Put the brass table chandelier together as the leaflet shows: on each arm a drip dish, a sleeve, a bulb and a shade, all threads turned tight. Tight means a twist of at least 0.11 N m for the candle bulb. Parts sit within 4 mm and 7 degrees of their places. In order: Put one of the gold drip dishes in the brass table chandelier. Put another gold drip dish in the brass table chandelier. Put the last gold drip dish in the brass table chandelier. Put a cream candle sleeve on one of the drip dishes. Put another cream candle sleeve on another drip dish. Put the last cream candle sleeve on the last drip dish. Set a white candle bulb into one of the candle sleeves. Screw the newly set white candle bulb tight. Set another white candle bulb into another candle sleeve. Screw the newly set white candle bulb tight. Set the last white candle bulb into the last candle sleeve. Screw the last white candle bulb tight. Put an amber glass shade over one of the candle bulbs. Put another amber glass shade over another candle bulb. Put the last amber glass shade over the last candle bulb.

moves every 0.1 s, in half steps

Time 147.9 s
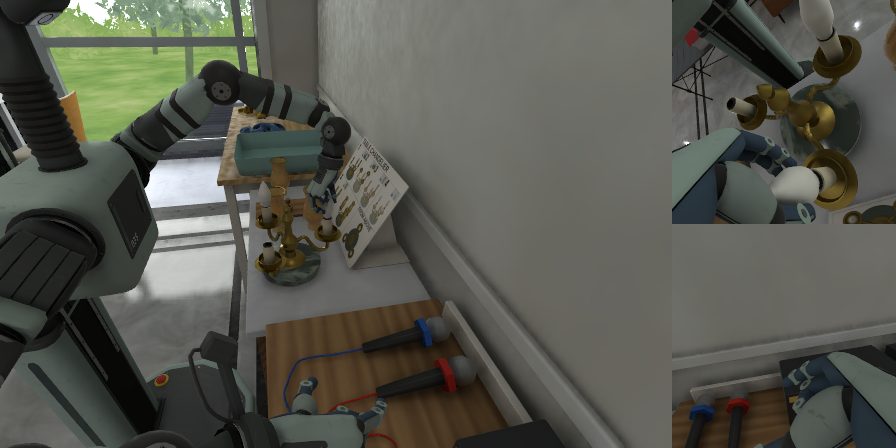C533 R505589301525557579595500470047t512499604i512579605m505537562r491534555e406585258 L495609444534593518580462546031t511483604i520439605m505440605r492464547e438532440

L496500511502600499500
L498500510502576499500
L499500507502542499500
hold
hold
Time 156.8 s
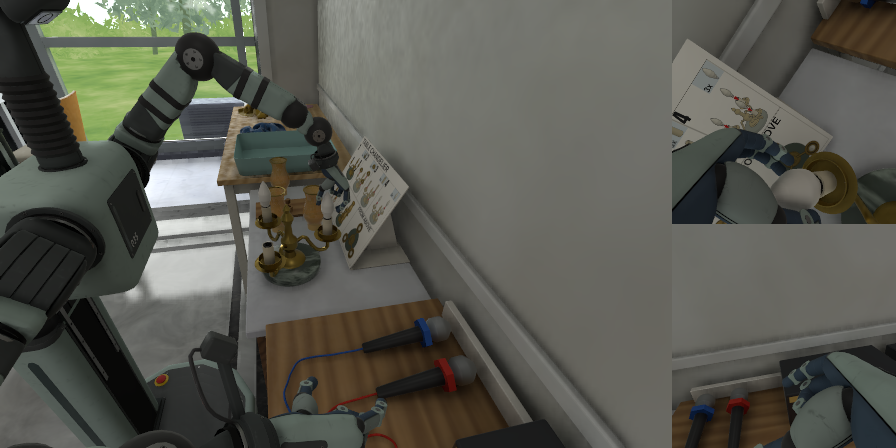C533 R505589301525557579595500470047t512499604i512579605m505537562r491534555e406584258 L496610445464593491409463479045t512489604i520432605m506432605r491466555e427519442

L493498510499388498500
L493498508497388499500
L492500506497386499500
L491500504498386501500
L490500502498386501500
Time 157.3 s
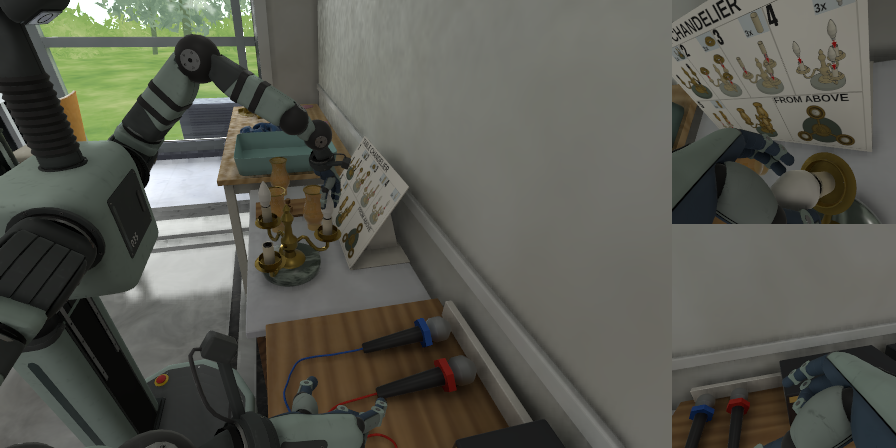C533 R505589301525557579595500470047t512499604i512579605m505536562r491534555e406584258 L496610446489593464471463412045t512489604i520432605m506432605r491466555e429521439

L490500502498386501500
L489500501500390500500t501498500i500502500m500502500
L491500500500408500500t501495500i500505500m500506500
L493498499499428498500t500491500i500509500m500509500
L496498500499460498500t500489500i500511500m500511500
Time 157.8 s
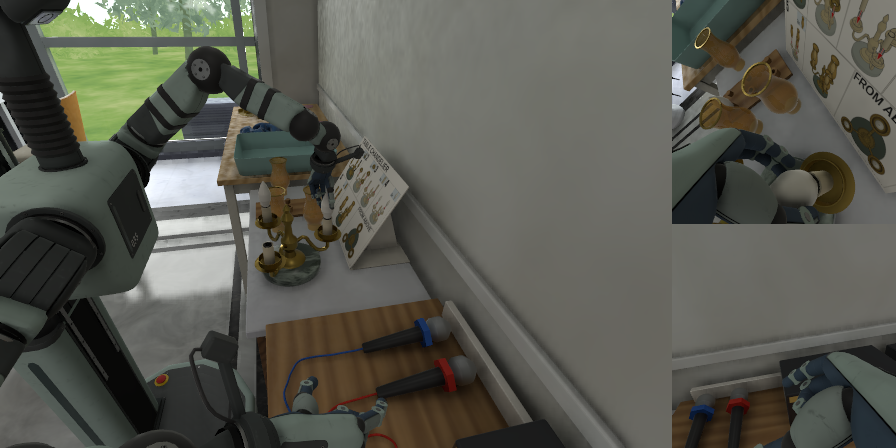C533 R505589301525557579595500470047t512499604i512579605m505537562r491534555e406584258 L495610446521593469550462422036t513486604i520437605m505437605r491466555e433526439

L496500502500486500500t500501500i499512500m500511500
Lt501497500i499499500m500502499
L498500501498504501500t502491498i499499499m499503497r500500499
L502500499500526500500t502483497i499499499m499503497r500500497
L502500504500552500500t502485497i499503499m499505498
